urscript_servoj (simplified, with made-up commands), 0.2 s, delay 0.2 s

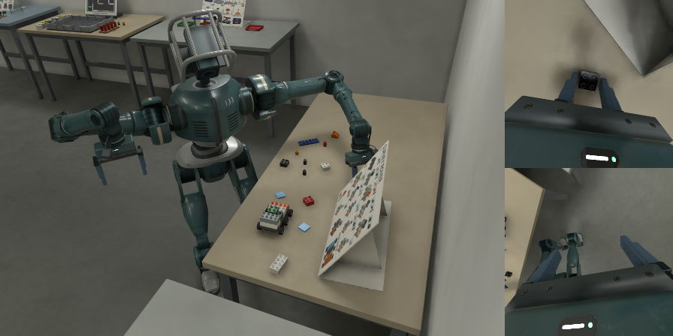R joints 139 69 -109 104 -66 112 -143, 369 -361 306, 0 0 -100, 0 -100 0, 110. L joints 95 93 -109 106 84 -62 7, 393 488 23, 26 -3 -97, -11 -99 0, 39. Torso joints 305. Base. Camera 1444 -289 996, -78 25 -58, 35 93 -7
right: servoj([2.4341, 1.2044, -1.9063, 1.8186, -1.1532, 1.9553, -2.4967])
right: rq_move(0)
left: servoj([1.6535, 1.6287, -1.8951, 1.8416, 1.4729, -1.0804, 0.1219])
left: rq_move(164)
set_torso([0.305])
set_base([0.000, 0.000, 0.0000])

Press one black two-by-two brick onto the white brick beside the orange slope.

left: servoj([1.6529, 1.6286, -1.8946, 1.8417, 1.4728, -1.0796, 0.1219])
left: rq_move(255)
